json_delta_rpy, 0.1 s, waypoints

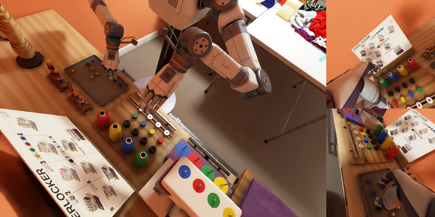R 406 -36 815, 0 0 -100, 77 64 0, 25, tips 15 27 124, 24 67 125, 6 66 125, -10 40 66, -22 39 60. L 501 290 1073, 0 0 -100, -100 0 0, 96, tips 15 12 123, 21 -106 124, 4 -106 125, -13 -107 122, -28 -104 102. Base. Camera 790 448 1550, -50 -19 -85, -65 73 22

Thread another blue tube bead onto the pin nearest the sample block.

{"right": {"position": {"x": -0.3, "y": -0.1, "z": -2.2}, "rotation": {"roll": -0.3, "pitch": -0.1, "yaw": 0.1}, "grip": 0.27, "thumb": {"thumb_x": -0.3, "thumb_y": -0.9, "thumb_z": -0.1}, "index": {"index_x": -0.1, "index_y": 0.5, "index_z": -0.1}, "middle": {"middle_x": 0.0, "middle_y": -0.1, "middle_z": 0.0}, "ring": {"ring_x": 0.9, "ring_y": 0.2, "ring_z": -0.7}, "little": {"little_x": 0.2, "little_y": 0.0, "little_z": 0.1}}, "left": {"position": {"x": -0.2, "y": 0.0, "z": 0.3}}, "base": {"forward": 0.3, "left": -0.2, "turn_left": 0.0}}
